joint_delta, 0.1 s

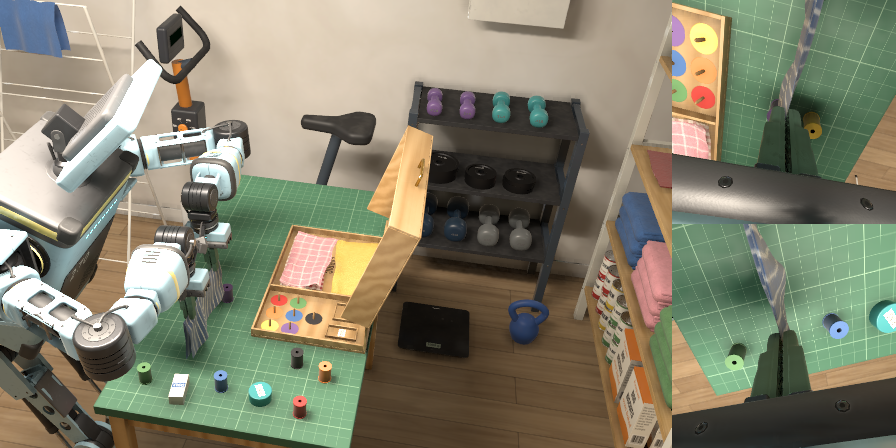R joints 117 32 -86 123 90 -93 2, 393 -90 168, 8 2 -100, 100 0 8, 2. L joints 119 31 -88 124 -90 93 3, 391 91 170, 9 1 -100, -100 0 -9, 2. Torso joints 426. Base. Camera 884 -1229 1280, -11 81 -57, 98 17 4

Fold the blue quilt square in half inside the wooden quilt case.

R526498517490503486491498 L530502513490506507489503 B500500500
